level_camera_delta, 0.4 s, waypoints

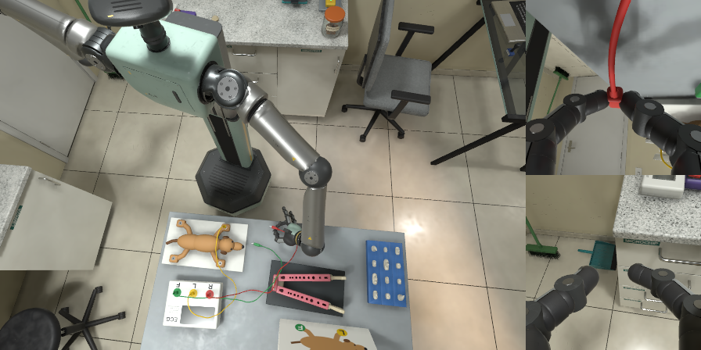R -740 1008 1083, -8 53 85, 99 -1 11, 23, tips 0 -21 145, 23 103 129, 0 19 147, -23 102 129. L 11 1217 171, -58 73 35, -49 3 -87, 7, tips 0 14 144, 23 -93 137, 0 -10 146, -23 -92 138. Base. Camera 1263, -4 94 33, 100 4 0

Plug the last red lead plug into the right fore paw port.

R500500500500500500501t500500500i500501500m500500500r500500500 L510472499500500500493t500490496i500512507m500514494r500511506 B500500500
